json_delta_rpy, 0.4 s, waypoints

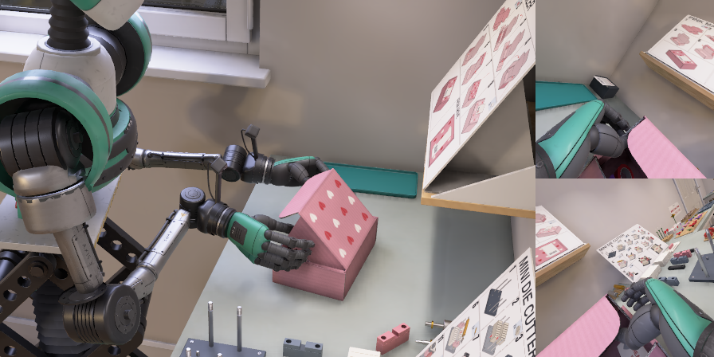R 428 0 909, 94 20 -27, 24 -96 11, 45, tips 15 17 124, 21 78 125, 4 76 125, -13 75 122, -28 76 110. L 496 186 910, 69 -68 -26, -72 -69 -11, 0, tips 17 -41 124, 21 -56 127, 4 -54 126, -12 -48 121, -28 -49 109. Base. Camera 369 -1211 1704, 0 88 -48, 100 2 2

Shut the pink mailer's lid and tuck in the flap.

{"right": {"position": {"x": -37.1, "y": -13.6, "z": 26.3}, "rotation": {"roll": -3.0, "pitch": 8.0, "yaw": 6.8}, "grip": 0.75, "thumb": {"thumb_x": 0.0, "thumb_y": -14.0, "thumb_z": 0.0}, "index": {"index_x": 0.0, "index_y": 12.0, "index_z": 0.0}, "middle": {"middle_x": 0.0, "middle_y": 14.0, "middle_z": 0.0}, "ring": {"ring_x": 0.0, "ring_y": 15.6, "ring_z": 0.1}, "little": {"little_x": 1.0, "little_y": 16.0, "little_z": -2.0}}, "left": {"position": {"x": 0.4, "y": 0.4, "z": -3.0}, "rotation": {"roll": 0.1, "pitch": 0.5, "yaw": -0.2}, "thumb": {"thumb_x": 1.0, "thumb_y": -18.3, "thumb_z": -8.0}, "index": {"index_x": -1.0, "index_y": 15.2, "index_z": -5.8}, "middle": {"middle_x": 0.8, "middle_y": 5.0, "middle_z": -2.0}, "ring": {"ring_x": 0.3, "ring_y": 0.9, "ring_z": -0.9}}, "base": {"forward": -0.1, "left": 0.0, "turn_left": 0.0}}
